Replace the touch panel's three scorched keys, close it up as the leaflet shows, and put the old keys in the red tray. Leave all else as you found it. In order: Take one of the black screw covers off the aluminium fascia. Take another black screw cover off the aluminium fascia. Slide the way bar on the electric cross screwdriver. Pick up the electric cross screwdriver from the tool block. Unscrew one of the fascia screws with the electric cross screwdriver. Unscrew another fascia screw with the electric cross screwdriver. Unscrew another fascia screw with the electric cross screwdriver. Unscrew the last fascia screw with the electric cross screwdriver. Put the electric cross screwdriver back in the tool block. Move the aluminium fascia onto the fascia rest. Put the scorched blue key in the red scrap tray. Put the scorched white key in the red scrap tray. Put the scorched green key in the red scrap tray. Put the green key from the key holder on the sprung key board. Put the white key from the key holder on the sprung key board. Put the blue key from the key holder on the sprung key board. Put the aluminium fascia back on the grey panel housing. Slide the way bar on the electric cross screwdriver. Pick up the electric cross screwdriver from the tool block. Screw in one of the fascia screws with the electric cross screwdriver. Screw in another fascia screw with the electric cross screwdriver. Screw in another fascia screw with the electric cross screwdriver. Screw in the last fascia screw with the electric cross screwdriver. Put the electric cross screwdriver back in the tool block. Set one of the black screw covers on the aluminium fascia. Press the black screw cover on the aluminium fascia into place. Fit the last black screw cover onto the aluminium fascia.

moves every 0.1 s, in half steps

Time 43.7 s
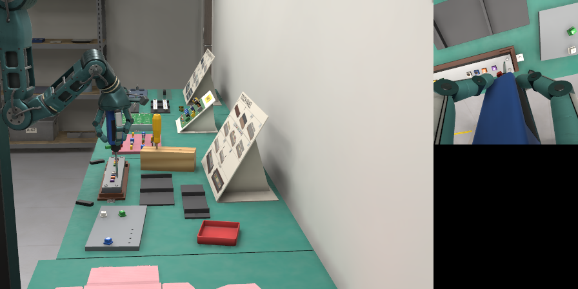C515 R423612681500600501437501423040t500472652i521512651m472516651e357590673

R499510493
hold
hold
R500506500
R500514500
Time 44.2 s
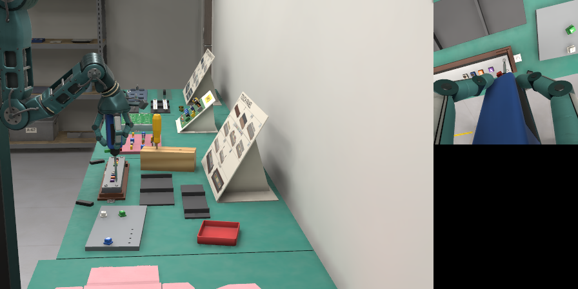C515 R423614680500600500436500423040t500472652i521512651m472516651e356590673

R500516500
R500514500
R500512500
R499514498
R499516498
